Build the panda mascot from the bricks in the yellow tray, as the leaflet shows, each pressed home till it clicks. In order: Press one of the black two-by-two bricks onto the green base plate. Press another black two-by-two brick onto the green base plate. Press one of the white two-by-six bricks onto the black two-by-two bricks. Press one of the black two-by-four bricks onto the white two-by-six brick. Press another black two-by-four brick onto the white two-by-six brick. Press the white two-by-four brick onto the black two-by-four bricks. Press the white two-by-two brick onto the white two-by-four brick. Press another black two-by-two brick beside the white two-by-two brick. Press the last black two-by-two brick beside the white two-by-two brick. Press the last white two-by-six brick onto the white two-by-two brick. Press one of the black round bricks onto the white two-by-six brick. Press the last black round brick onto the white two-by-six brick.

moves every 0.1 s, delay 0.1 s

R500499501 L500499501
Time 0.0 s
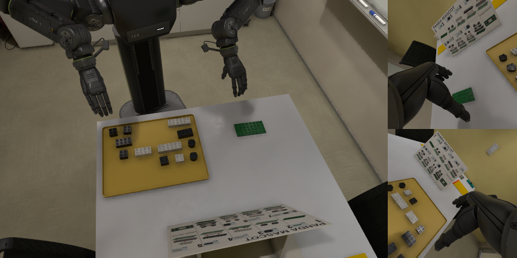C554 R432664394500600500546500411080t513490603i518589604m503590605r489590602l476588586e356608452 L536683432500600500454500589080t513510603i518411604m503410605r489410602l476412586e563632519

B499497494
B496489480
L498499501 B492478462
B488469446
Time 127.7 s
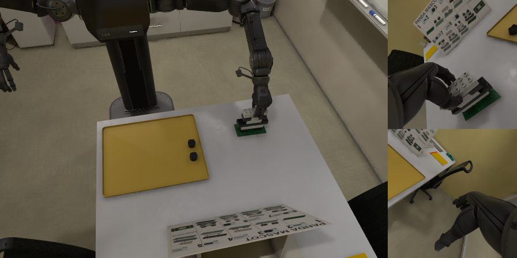C554 R352663417500600500521500402080t513490603i518589604m503590605r489590602l476588586e296630495 L564709423500600500483500599027t513482604i520442605m505442605r492464547l482465543e547649517

L500497501t500501500i500498500m500498500
L500495501t500502500i500497500m500497500
L499491502t500503500i500497500m500496500
L499487503t500502500i500497500r500501501l500500501
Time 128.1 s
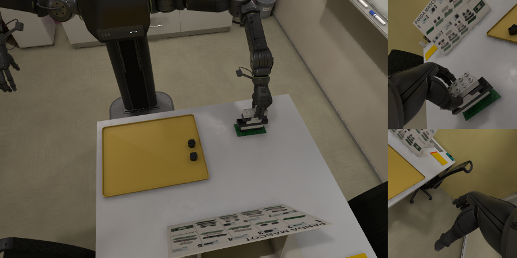C554 R352663417500600500521500402080t513490603i518589604m503590605r489590602l476588586e296630495 L564709423500600501483499599032t513484605i520439605m505440605r492464547l482465543e547649518

L498484503499499500500r500501504l500501503
L498485503m500499500r500501503l500501502
L499489502r500501506l500502504
Lr500501504l500500503
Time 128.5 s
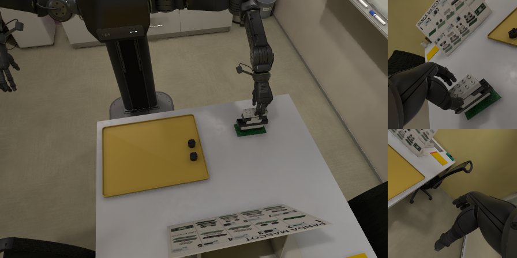C554 R352663417500600500521500402080t513490603i518589604m503590605r489590602l476588586e296630495 L564705424500600500482500598037t513486605i520436605m505436605r492465550l482466545e547648519

Lr500501504
Lr500500502l500500501
L499499501l501501502
hold
L499498501t500495500i500505500m500505500
hold
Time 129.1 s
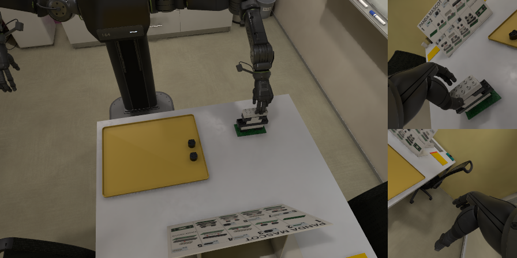C554 R352663417500600500521500402080t513490603i518589604m503590605r489590602l476588586e296630495 L564704424500600500482500598037t513486605i520436605m505436605r492466555l482467550e548648520

L500497501t500495500i500506500m500505500
L500497501t500495500i500506500m500505500e499494499
Lt500496500i500506500m500505500e499494499
Lt500495500i500506500m500505500
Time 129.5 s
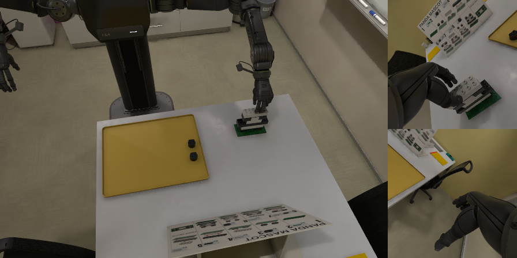C554 R352663417500600500521500402080t513490603i518589604m503590605r489590602l476588586e296630495 L564703424500600500482500598025t513480605i520443606m505442605r492466555l482467550e548647520

Lt500495500i500506500m500505500
Lt500495500i500506500m500505500
L499501501t500495500i500506500m500505500
Lt500495500i500506500m500505500
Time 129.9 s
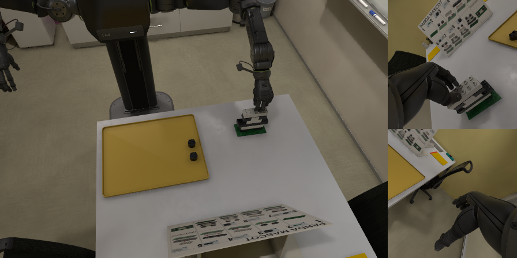C554 R352663417500600500521500402080t513490603i518589604m503590605r489590602l476588586e296631495 L564703424500600500482500598013t513475605i520450606m505448605r492466555l482467550e547646520

L499502501t500495500i500506500m500505500
Lt500495500m500505500
L500501501t500495500m500505500
L500501501t500495500m500504500
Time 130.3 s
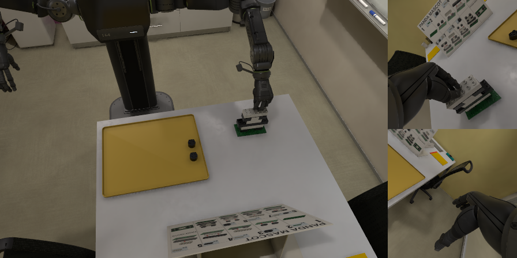C554 R352663417500600500521500402080t513490603i518589604m503590605r489590602l476588586e296631495 L564703424500600500482500598001t513469605i521457606m505454605r492466555l482467550e547646520

Lt500497499i499502499m500502499
Lt500492497i499504498m500504498r500500499l500500499
Lt501490496i498505498m499505497r500500497l500500498
Lt500495498i499502499m500502499
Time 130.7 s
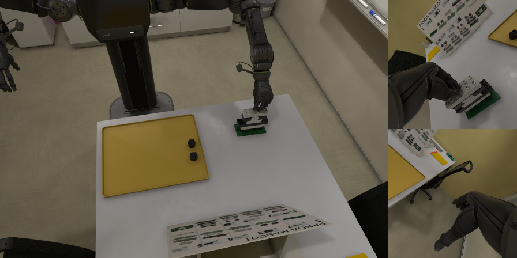C554 R352663417500600500521500402080t513490603i518589604m503590605r489590602l476588586e296631495 L564704424500600500482500598000t513465604i520458605m505458605r492466555l482467550e547647520

Lt500496499l500500498
Lr500500498l500500498
L499500500l500499498
L499501500500500501500r500499498
L499502500
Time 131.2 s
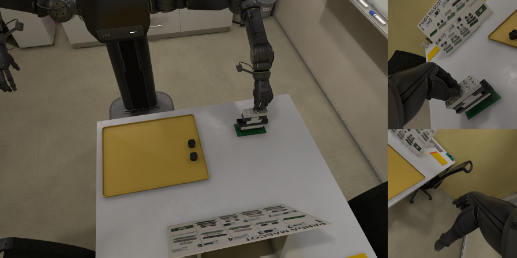C554 R352663417500600500521500402080t513490603i518589604m503590605r489590602l476588586e296631495 L564704424500600500482500598000t513465604i520458605m506458605r492466552l482467546e547647519

L500503501
L500504501
L500505501
L500507500
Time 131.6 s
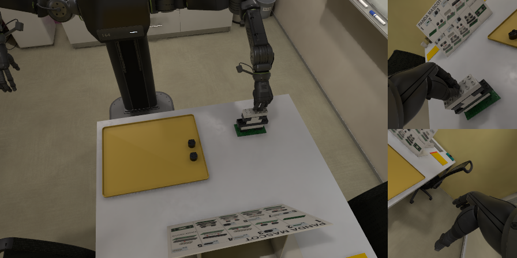C554 R352663417500600500521500402080t513490603i518589604m503590605r489590602l476588586e296631495 L564705424499600500482500598000t513465604i520458605m506458605r492465551l482466546e547647519

L500509500t501494498i499504499m499503499r500500501
L500512500t501489496i499506498m499505498r499500500
L500515500t502488495i498507497m499506497r499499498l500499498
L501517500r500500498
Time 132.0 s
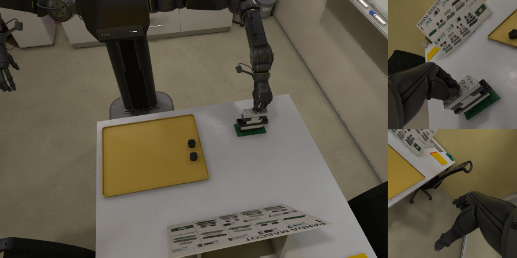C554 R351663417500600500521500402080t513490603i518589604m503590605r489590602l476588586e296631495 L564705424500600499482500598000t512464604i520459605m505458605r492465551l482466546e547647518

L502520499r500499498
L502522499i499504498r500499498l500500499
Le501509498
Ll500500499
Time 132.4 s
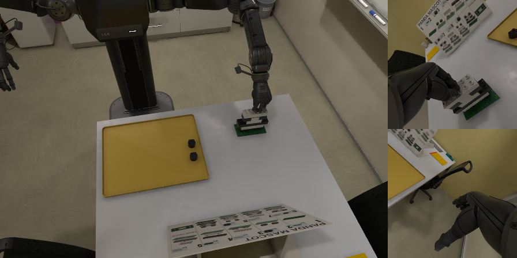C554 R351663418500600500521500402080t513490603i518589604m503590605r489590602l476588586e296631494 L563706424500600499482501598000t510464603i519460604m505459605r492464548l482465544e547647518

L503520498i498507497
hold
L503515498
L503511499t504490497i499505498m500505498
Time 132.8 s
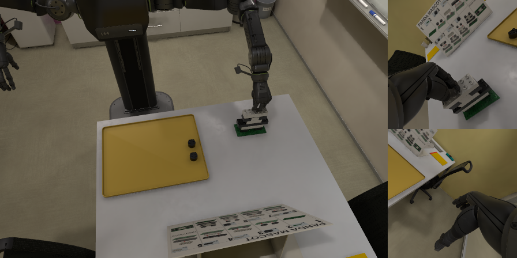C554 R351663418500600500521500402080t513490603i518589604m503590605r489590602l476588586e296630494 L563706424501600499482501598000t510464603i519462604m505459605r491464547l481465543e547648518

L503506499t504489496i498505498m500505497
L502503500i499502499
L501500500
L501497501
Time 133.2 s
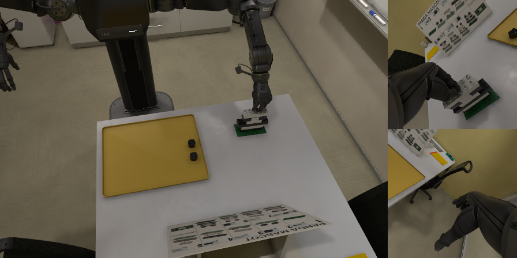C554 R352663417500600500521500402080t513490603i518589604m503590605r489590602l476588586e296630495 L564706424500600500482500598000t511464604i519462604m505459605r491464547l481465543e547649519

L501494501500500500500
L500491501
Lt502491497m499505498r500500499
Lt502490496
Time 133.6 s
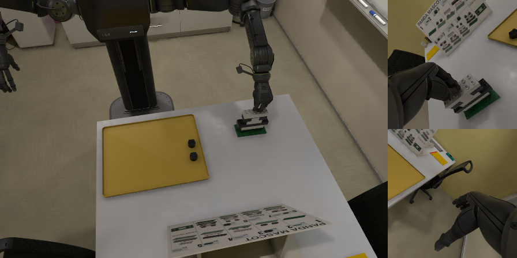C554 R352663417500600500521500402080t513490603i518589604m503590605r489590602l476588586e296630495 L564705424500600500482500598000t512463603i520460605m505458605r491464547l481465543e548648519

hold
L500499501t502490496m500506497
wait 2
L500500498t501498500i499501500m500502499r500499499l500499499
L500502496r500500501l501500501
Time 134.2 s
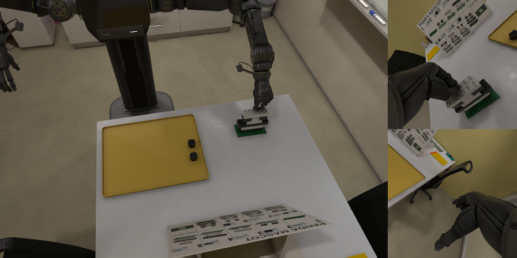C554 R352663417500600500521500402080t513490603i518589604m503590605r489590602l476588586e296630495 L564704424500600500482500598000t512463603i520460605m505458605r492464547l481465543e548648519

L500504496t501498499i499501499m500501499r500501502l501501502
L500505498r500501503l501501503
L500506499t501498499i500501500r500501503
L500507501
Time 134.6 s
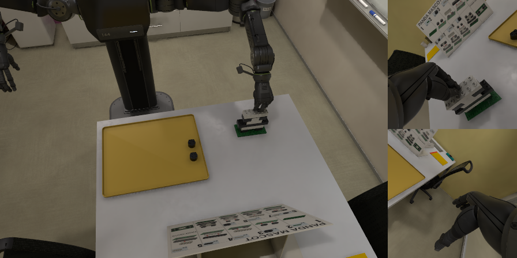C554 R352663417500600500521500402080t513490603i518589604m503590605r489590602l476588586e296630495 L564705423500600500482500598000t512465604i520460605m505458605r492465549l482466544e547648518

L499508501l500500501
L499510502i500499500
L500513501t501497499
L500516501
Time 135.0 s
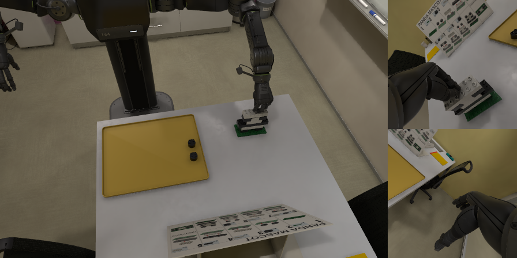C554 R352663417500600500521500402080t513490603i518589604m503590605r489590602l476588586e296630495 L564706423500600499482501598000t512466604i519462604m505459604r492465551l482466546e547648518

L501519502i501497501
L501521503m500499501
L501521503
Lt502491497i501498501m500501500
